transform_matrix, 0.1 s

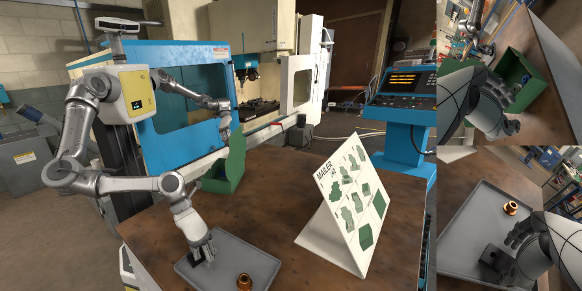R 626 -478 881, -5 5 -100, 83 -55 -7, 48, tips 13 19 134, 25 83 135, 7 83 135, -11 43 72. L 541 168 991, 37 -1 -93, 5 100 1, 30, tips 15 -27 134, 25 -74 135, 6 -74 135, -11 -75 132. Base. Camera 867 -887 1404, -33 87 -36, 94 32 -9
right matrix: 0.551 0.833 -0.053 0.626 0.835 -0.549 0.048 -0.478 0.011 -0.071 -0.997 0.881; gripper: 0.048; thumb: 0.013 0.019 0.134; index: 0.025 0.083 0.135; middle: 0.007 0.083 0.135; ring: -0.011 0.043 0.072
left matrix: -0.927 0.048 0.372 0.541 0.048 0.999 -0.011 0.168 -0.372 0.008 -0.928 0.991; gripper: 0.030; thumb: 0.015 -0.027 0.134; index: 0.025 -0.074 0.135; middle: 0.006 -0.074 0.135; ring: -0.011 -0.075 0.132
base: 0.000 0.000 0.000

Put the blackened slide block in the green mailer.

right matrix: 0.551 0.833 -0.050 0.627 0.834 -0.549 0.048 -0.478 0.012 -0.068 -0.998 0.873; thumb: 0.014 0.019 0.134; middle: 0.007 0.082 0.135
left matrix: -0.927 0.048 0.372 0.541 0.048 0.999 -0.011 0.168 -0.372 0.007 -0.928 0.991; gripper: 0.031; middle: 0.006 -0.073 0.135
